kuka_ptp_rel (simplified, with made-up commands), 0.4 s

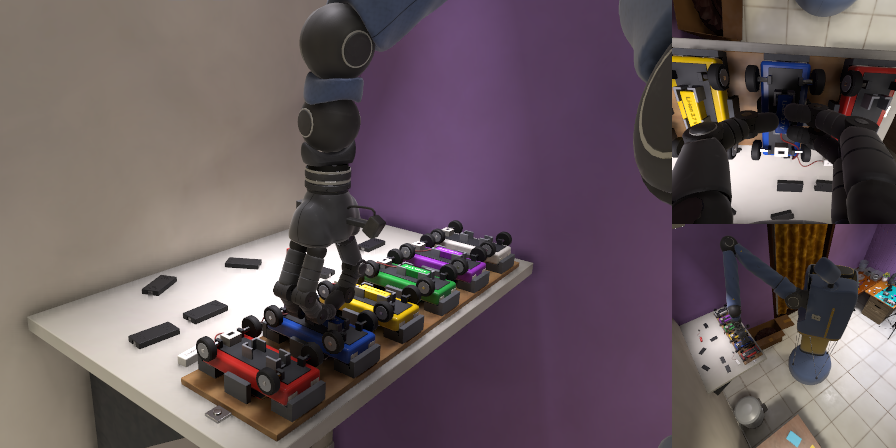R joints 14 126 -42 137 -49 8 73, 342 -612 868, 0 1 -100, 65 76 1, 7, tips 0 -18 160, 15 9 158, -15 14 162. Torso joints 589. Base. Camera 356 109 1231, -4 -95 -31, -100 3 3

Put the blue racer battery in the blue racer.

PTP_REL {A1 0.45, A2 0.88, A3 0.74, A4 0.11, A5 -0.37, A6 1.28, A7 0.24}
GRIP(16.6)
SET_thumb({thumb_x 0.0, thumb_y -7.6, thumb_z 0.9})
SET_index({index_x 0.0, index_y 5.3, index_z -0.1})
SET_middle({middle_x 0.0, middle_y 9.5, middle_z 1.8})
